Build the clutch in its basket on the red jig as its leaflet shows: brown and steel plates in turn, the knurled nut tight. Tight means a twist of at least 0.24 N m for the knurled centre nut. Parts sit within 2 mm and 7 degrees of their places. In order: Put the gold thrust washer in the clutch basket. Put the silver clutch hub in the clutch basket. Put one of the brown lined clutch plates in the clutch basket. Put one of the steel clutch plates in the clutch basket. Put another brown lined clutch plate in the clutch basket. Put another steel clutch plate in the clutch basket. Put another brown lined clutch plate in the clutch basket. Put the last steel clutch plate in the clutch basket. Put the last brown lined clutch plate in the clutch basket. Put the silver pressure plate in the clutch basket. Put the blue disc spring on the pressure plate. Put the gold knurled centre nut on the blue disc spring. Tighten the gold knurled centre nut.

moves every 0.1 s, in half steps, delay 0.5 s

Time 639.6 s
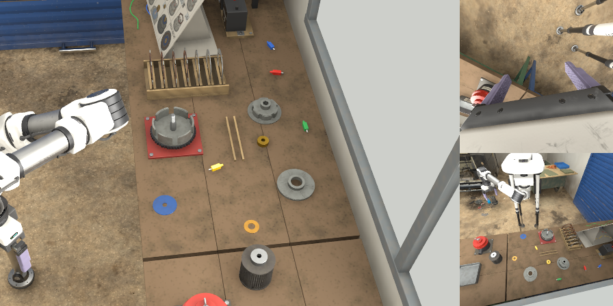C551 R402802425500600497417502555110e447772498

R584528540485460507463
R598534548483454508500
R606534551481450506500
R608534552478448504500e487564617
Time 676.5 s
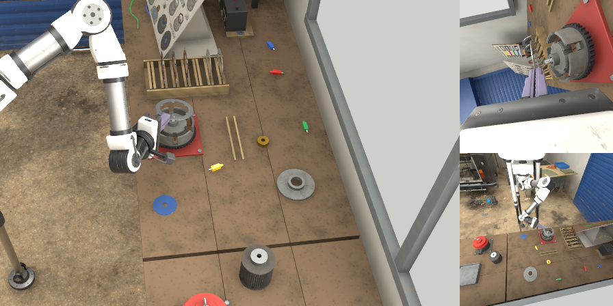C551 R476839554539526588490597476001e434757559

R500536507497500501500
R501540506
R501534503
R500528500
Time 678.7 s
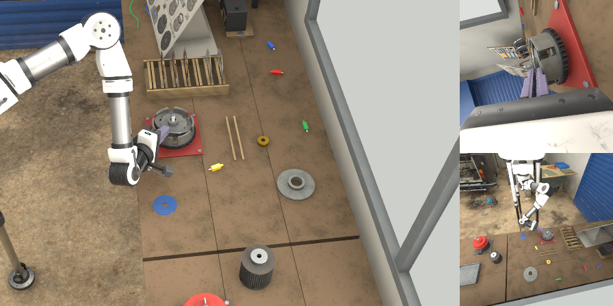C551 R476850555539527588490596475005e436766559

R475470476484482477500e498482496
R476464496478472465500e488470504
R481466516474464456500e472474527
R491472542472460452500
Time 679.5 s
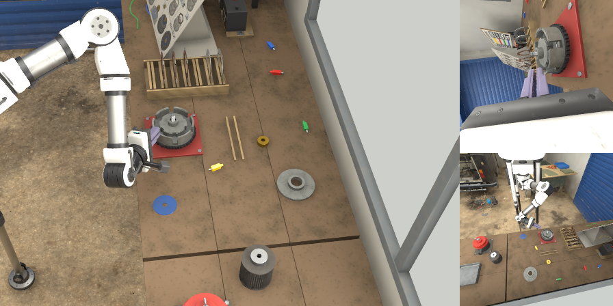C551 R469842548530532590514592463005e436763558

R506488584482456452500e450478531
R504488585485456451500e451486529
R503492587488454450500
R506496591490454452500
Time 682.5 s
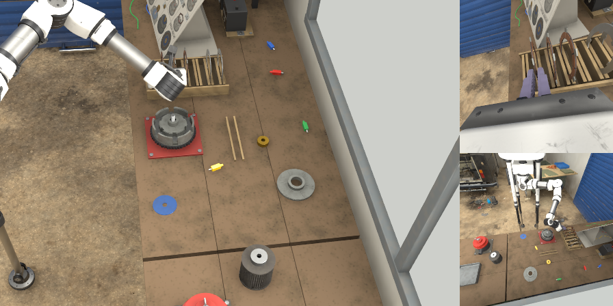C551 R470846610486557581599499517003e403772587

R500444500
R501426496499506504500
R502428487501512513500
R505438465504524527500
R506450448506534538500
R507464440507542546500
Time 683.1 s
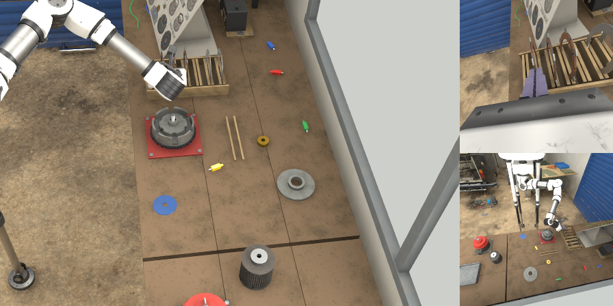C551 R470845610486557581599499517002e402771587

R507476440509544550500
R509490438510544553500
R507500437512542554500
R506510434514542553500
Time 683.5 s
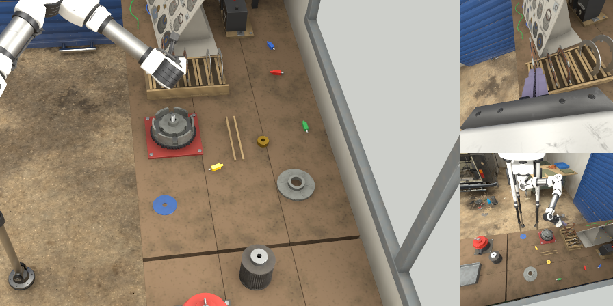C551 R471829605490554583599513504002e401758584

R508514432515542552500
R508518428517540553500
R509522426519538554500
R509526424520536555500
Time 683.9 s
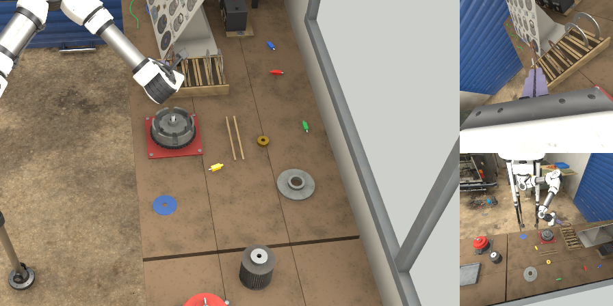C551 R472825592499546589584548476002e408751578

R510530422522534554500
R510532422522532549500
R509532426519528542500
R507530440515518532500
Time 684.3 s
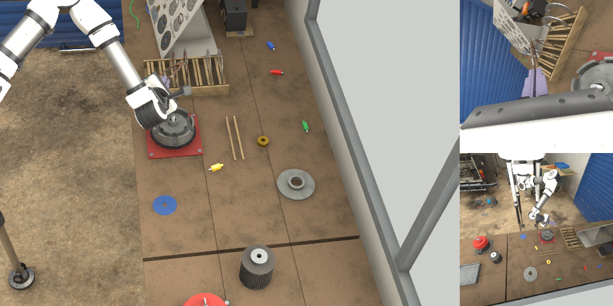C551 R474827579510538592555575463002e416749572

R506526456509510518500
R504516476504506508500
hold
R500500500
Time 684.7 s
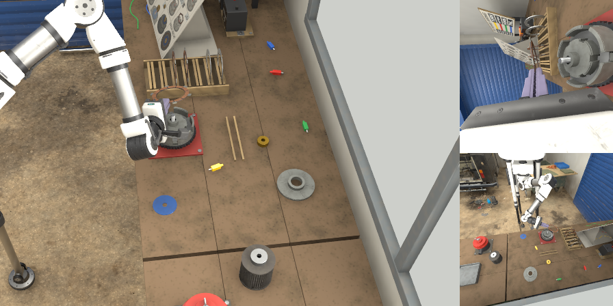C551 R476834561522528593508595470002e432754558

hold
R500504500
R501520503499500502500
R499536504
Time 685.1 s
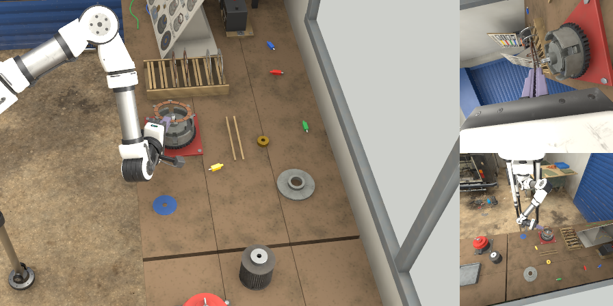C551 R477839553526525593494597475002e437757554

R501540503498502499500
R500534500498502499500
R500528500
R500526500
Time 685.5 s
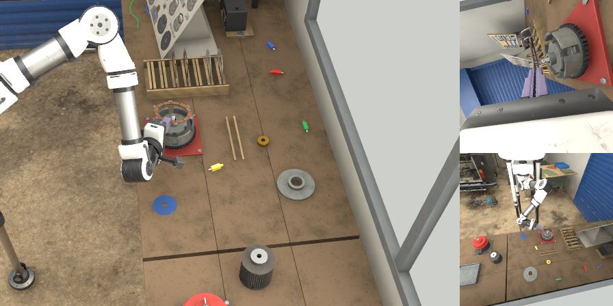C551 R477839553526526593494597475002e437757554

R500516500
hold
hold
R500500500500500500510
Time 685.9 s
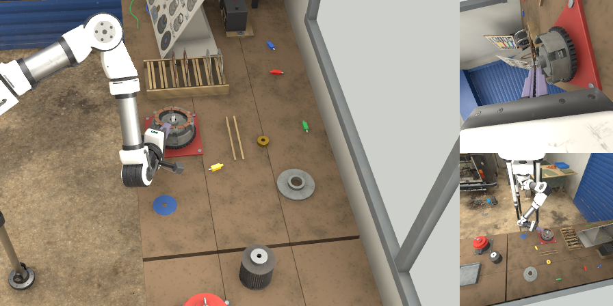C551 R477847554526527593493596474002e440764554

R500500500500500500506
hold
hold
hold
hold
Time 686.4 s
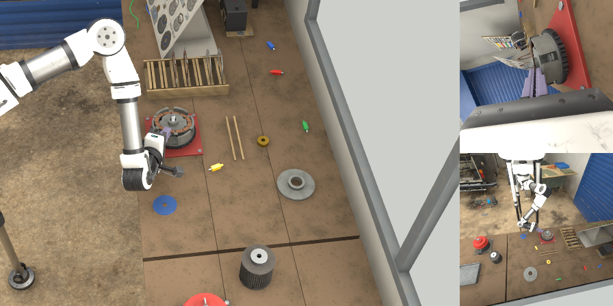C551 R477850554526527593494596474002e440766553

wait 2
R498498492
R495496482
R493492475
R494488474499498497514
R497480469493492488500
R503472471489484478500
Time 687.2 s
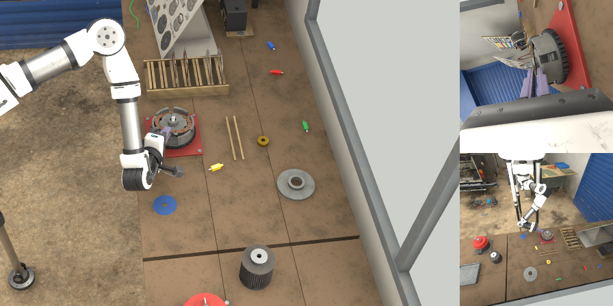C551 R477850554526527593494596474006e440766553

R513464495483476464500
R526464523478470454500
R533468547477466448500
R537474562480464448500
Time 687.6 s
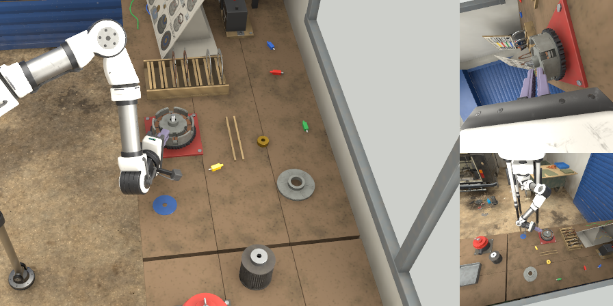C551 R476848549526527593494596474006e441766552

R541478574482462449500
R543480583483462447500
R544486591483460447500
R545490597486460447500
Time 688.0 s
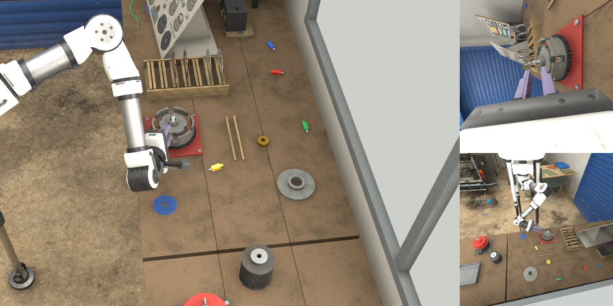C551 R479840549517534593527589463020e437763557

R545492601489460449500
R545494604491458450500
R546500609491458450500
R545504611492458451500
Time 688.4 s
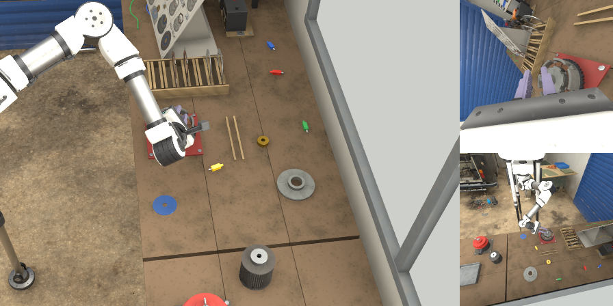C551 R487836562506541591563569465020e432764564

R539510602495464458500
R534516589498470464500
R524520567500480476500
R514522546500488486500
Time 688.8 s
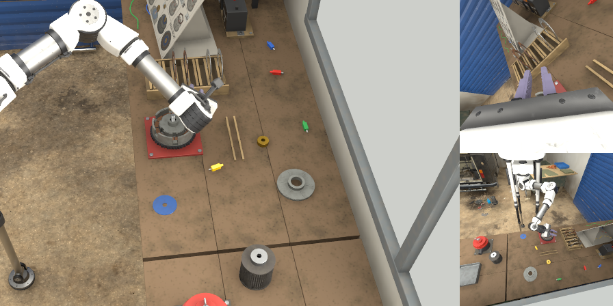C551 R498834586494550586594532488020e427770571

R506516523
R503506507499500497500
hold
hold
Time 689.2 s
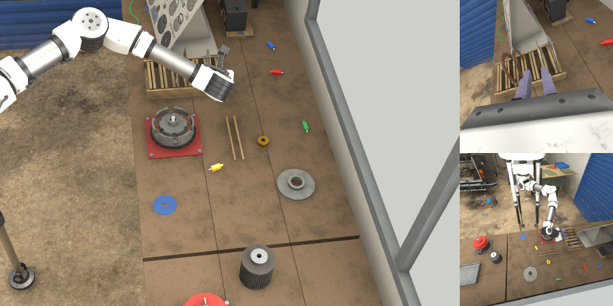C551 R505837605487556582599506511020e428776570

R500500500
hold
R499510504500500500494
R498526511
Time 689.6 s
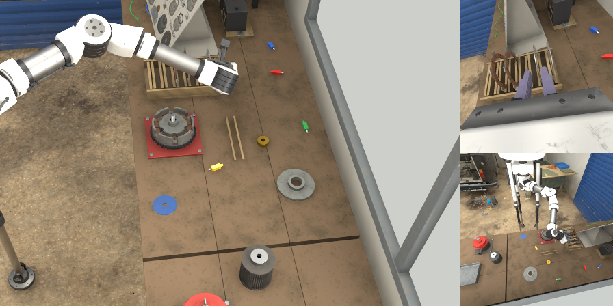C551 R506840612486557581599500517020e429780570

R498536518
R497534522
R497524515
R497512508
hold
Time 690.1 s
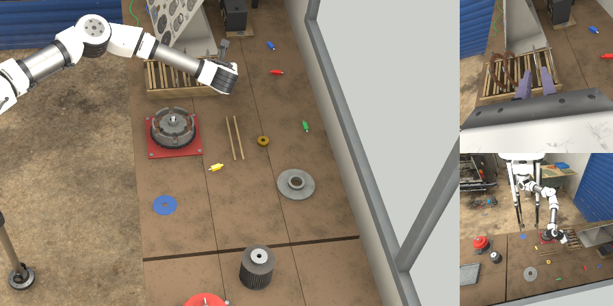C551 R506841612486557581599500517020e429780570

hold
R500500500500500500486
hold
hold
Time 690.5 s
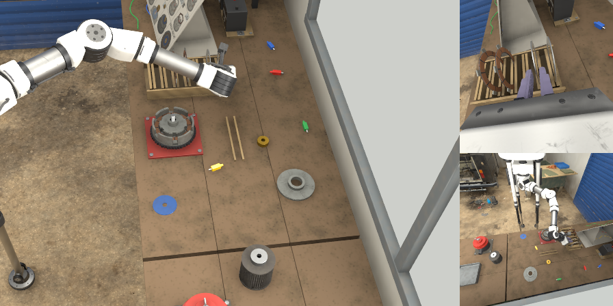C551 R506847616486557581599500517014e429784570

hold
hold
hold
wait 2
R500470500
